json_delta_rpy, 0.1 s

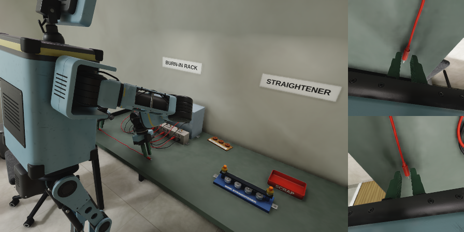R 307 -217 31, 0 -32 -95, 100 0 0, 20. L 307 238 30, 0 31 -95, -100 0 -1, 20. Base. Camera -308 -830 641, 74 54 -40, 61 -79 7

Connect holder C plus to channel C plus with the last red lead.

{"right": {"position": {"x": 0.4, "y": -0.1, "z": -4.3}}, "left": {"position": {"x": -0.5, "y": 0.2, "z": -4.4}}}
